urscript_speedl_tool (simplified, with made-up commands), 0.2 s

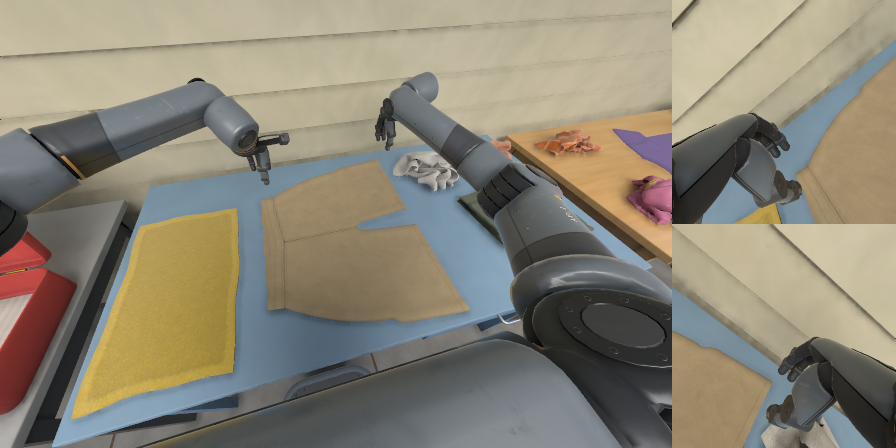R 168 431 707, 0 100 -1, -25 1 97, 45, tips 17 16 123, 26 78 125, 6 78 124, -15 78 121. L -203 412 514, 0 100 0, 25 0 -97, 46, tips 17 -16 124, 26 -78 124, 6 -78 124, -15 -78 121. Base. Head -14 52. Camera 1390, 0 78 62, 100 0 0

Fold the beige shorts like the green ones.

right: speedl(in_tool([0.019, 0.083, 0.170, 0.00, 0.00, 0.00]), a=5)
right: rq_move(135)
right: set_thumb([0.000, 0.000, 0.000])
right: set_index([0.000, 0.000, 0.000])
right: set_middle([0.000, 0.000, 0.000])
right: set_ring([0.000, 0.000, 0.000])
left: speedl(in_tool([-0.047, -0.025, 0.206, 0.00, 0.00, 0.00]), a=5)
left: rq_move(133)
left: set_thumb([0.000, 0.000, 0.000])
left: set_index([0.000, 0.000, 0.000])
left: set_middle([0.000, 0.000, 0.000])
left: set_ring([0.000, 0.000, 0.000])
set_base([0.000, 0.000, 0.00])
set_head([0.00, 0.00])
